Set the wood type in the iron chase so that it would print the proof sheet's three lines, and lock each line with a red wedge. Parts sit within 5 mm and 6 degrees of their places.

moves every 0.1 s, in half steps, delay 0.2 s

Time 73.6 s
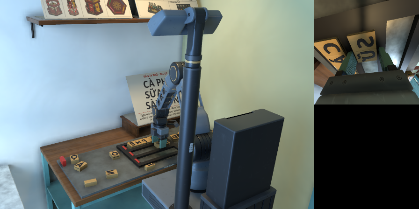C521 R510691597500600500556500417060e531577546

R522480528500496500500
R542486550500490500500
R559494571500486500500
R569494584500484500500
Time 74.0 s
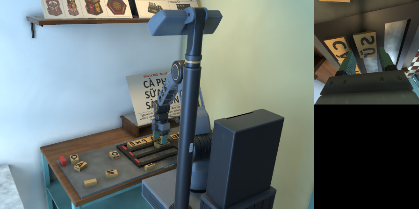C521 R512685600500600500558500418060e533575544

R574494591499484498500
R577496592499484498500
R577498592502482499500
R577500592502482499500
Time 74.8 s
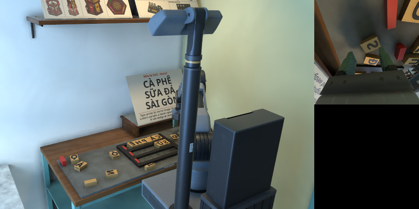C521 R545684640499600499577500436060e548595567

R567508585501484497500
R556510572502488499500
R540508551502492499500
R522506528502496499500
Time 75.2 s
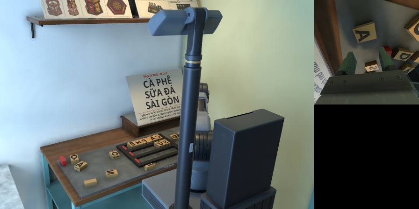C521 R560685659500600499584500446060e555617578

R507504512502498499500
R502502504
hold
R500500500500500500500
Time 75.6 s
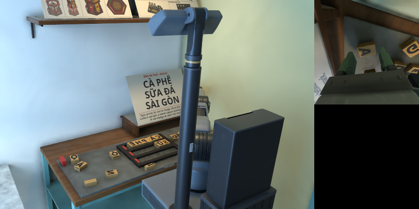C521 R564686664500600500586500449060e556626580

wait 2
R500510500500498500500
R500522500500494500500
R500528500
R500526500
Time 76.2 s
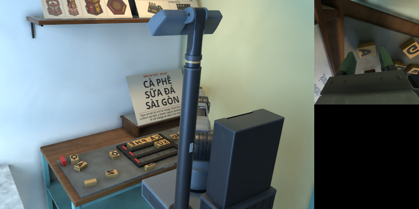C521 R564687664500600500587500450060e556627580

R500520500
R500512500500500500480
R500506500
hold
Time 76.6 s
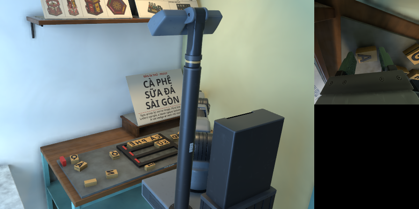C521 R564692664500600500587500451060e556629581

hold
hold
hold
R500496500
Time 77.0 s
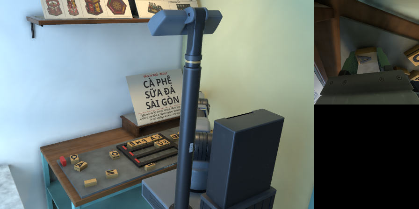C521 R564693664500600500587500451049e556629581

R500484500
R500470500
R499456498
R495450493500494500500
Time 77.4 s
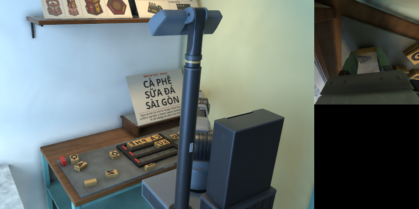C521 R564691664500600500587500451049e556628581

R480462478500476500500
R464478459500456500500
R447488440500438500500
R436492429501426502500
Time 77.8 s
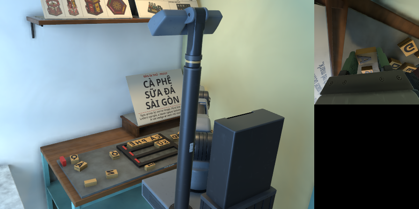C521 R560682659500600501595500468049e554613577

R428494419501414502500
R425494412500408500500
R422496409502404499500
R421498407502404499500
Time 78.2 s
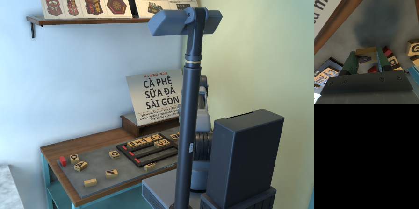C521 R545680642499600502596500529049e548592565

R419500408502404499500
R420500410502404499500
R422502411501404497500
R422504409503402497500
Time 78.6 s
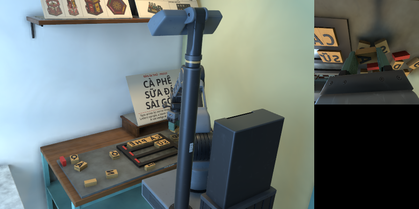C521 R530680625498600504560498580049e542582556

R420506410504404498500
R422506411503406497500
R429508417503412497500
R438510428501424497500
